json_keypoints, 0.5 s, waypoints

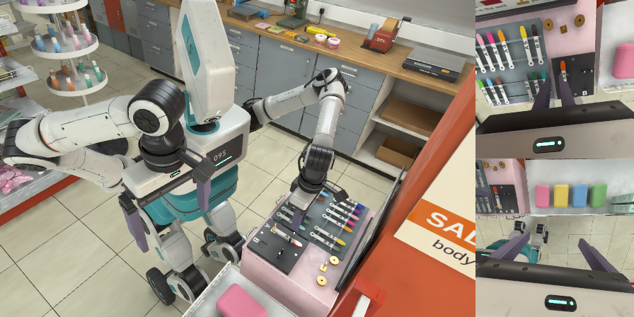R 336 -285 307, 0 0 -100, 0 -100 0, 128. L 422 70 65, 0 0 -100, 16 -99 0, 20. Base. Camera 645 -452 785, -51 54 -67, 69 72 6
{"right": {"points": [336.3, -284.8, 426.8, 336.5, -210.7, 306.8, 336.3, -358.7, 306.7]}, "left": {"points": [422.5, 70.5, 185.1, 425.5, 50.4, 65.1, 419.2, 90.3, 65.1]}, "base": [0.0, 0.0, 0.000]}

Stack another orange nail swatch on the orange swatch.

{"right": {"points": [336.4, -284.6, 426.8, 336.5, -210.5, 306.8, 336.4, -358.5, 306.8]}, "left": {"points": [479.7, 194.1, 172.7, 482.6, 174.3, 52.6, 476.3, 214.2, 52.7]}, "base": [-0.1, 0.0, 0.000]}
